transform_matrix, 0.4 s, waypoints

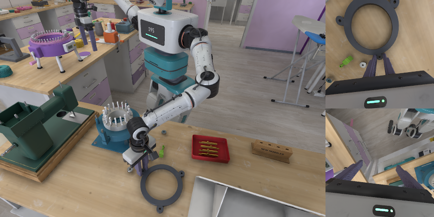R 375 -332 303, 0 0 -100, 0 100 0, 128. L 543 416 16, 0 0 -100, 99 14 0, 24. Base. Camera 744 759 685, -52 -57 -64, -75 66 2
right matrix: -1.000 0.000 0.000 0.375 0.000 1.000 0.001 -0.332 0.000 0.001 -1.000 0.303; gripper: 0.128
left matrix: -0.144 0.990 0.000 0.543 0.990 0.144 -0.003 0.416 -0.003 0.000 -1.000 0.016; gripper: 0.024
base: 0.000 0.000 0.000

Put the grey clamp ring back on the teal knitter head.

right matrix: -1.000 0.000 0.000 0.375 0.000 1.000 0.001 -0.333 0.000 0.001 -1.000 0.303
left matrix: -0.180 0.984 -0.001 0.546 0.984 0.180 0.004 0.402 0.004 0.000 -1.000 0.122; gripper: 0.000
